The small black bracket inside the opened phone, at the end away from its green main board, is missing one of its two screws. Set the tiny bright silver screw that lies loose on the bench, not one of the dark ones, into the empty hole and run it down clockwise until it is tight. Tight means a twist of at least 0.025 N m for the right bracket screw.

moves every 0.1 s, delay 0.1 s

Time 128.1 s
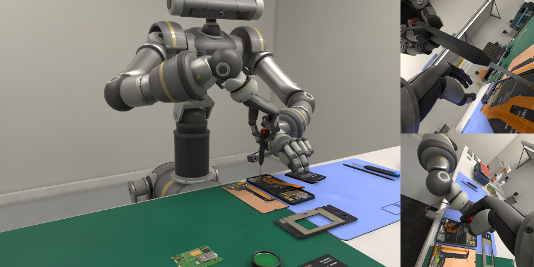C513 R534548436500600499599500517003t513531604i520546605m505547605r491536547l482535543e444523463 L552562415529557423515576563019t513476604i520445605m506445605r492466556l482468550e587540528

R500502500
R500502500
hold
R500501500
hold
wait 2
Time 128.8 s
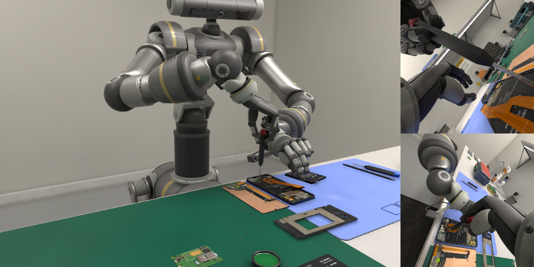C513 R534548436500600499599500517003t513531604i520546605m505547605r491536547l482535543e444523463 L552562415529557423515576563019t513476604i520445605m506445605r492466556l482468550e587540528

hold
hold
hold
hold
hold
hold
R500500501
hold
hold
R501501500
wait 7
R500501499500511500500
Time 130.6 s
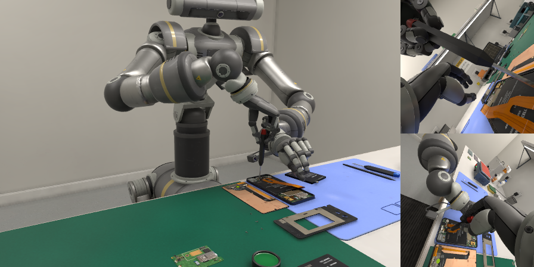C513 R534548436500600499599500517003t513531604i520546605m505547605r491536547l482535543e444523463 L552562415529557423515576563019t513476604i520445605m506445605r492466556l482468550e587540528

R500501499500523500500
R499501500500528500500
R500501500500529499500
R500501499500528499500
R499501499500526500500
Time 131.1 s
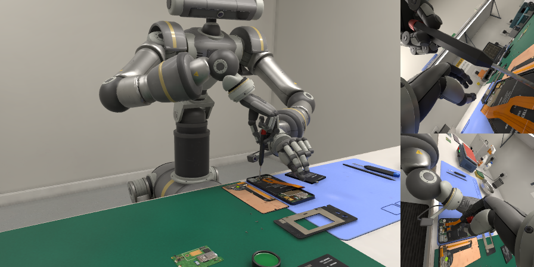C513 R534548436500600499598500479003t513531604i520546605m505547605r491536547l482535543e440524465 L552562415529557423515576563019t513476604i520445605m506445605r492466556l482468550e587540528

R500501499500517500500
hold
R500501500
hold
hold
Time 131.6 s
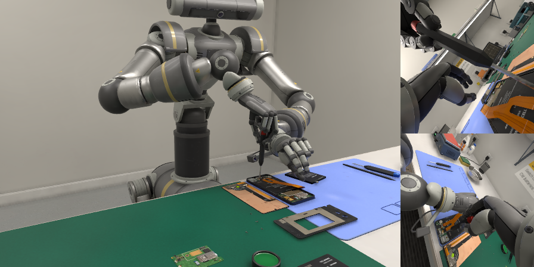C513 R534548435500600499589499455003t513531604i520546605m505547605r491536547l482535543e440525465 L552562415529557423515576563019t513476604i520445605m506445605r492466556l482468550e587540528

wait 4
R500501500500508500500
R499501499501515500500
R499501500501518500500
R499501500500519500500t503510497
R500501499500519500500
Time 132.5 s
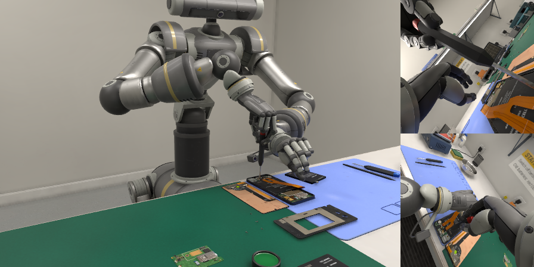C513 R534548435500600500580500441003t513531604i520546605m505547605r491536547l482535543e440526466 L552562415530557423515576563019t513476604i520445605m506445605r492466556l482468550e587540528

R500501499500518500500e507501498
R500501500500511500500
hold
R500501500500501500500
hold
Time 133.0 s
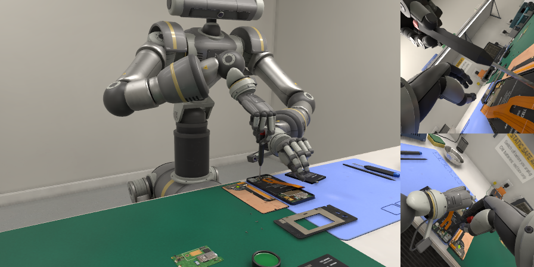C513 R533548435500600499564499423003t513531604i520546605m505547605r491536547l482535543e443527465 L552562415529557423515576563019t513476604i520445605m506445605r492466556l482468550e588540528

Rt500509497
hold
hold
hold
hold
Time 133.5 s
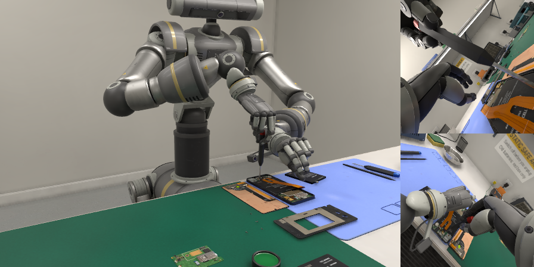C513 R533548435500600499563499423003t513531604i520546605m505547605r491536547l482535543e443527465 L552562415529557423515576563019t513476604i520445605m506445605r492466556l482468550e588540528

hold
R500501500500511500500
R500501500500523500500
R500501500500528500500
R500501499500528500500
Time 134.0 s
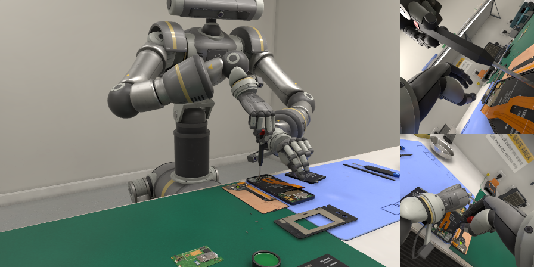C513 R533548435500600499546499411003t512531604i520546605m505547605r491536547l482535543e446528465 L552562415529557423515576563019t513476604i520445605m506445605r492466556l482468550e588540528

R500501499500528500500
R500501500500529500500
R499501500500529500500t502509497
R499501500500528500500e523500499
R501501501501528500500e516478489
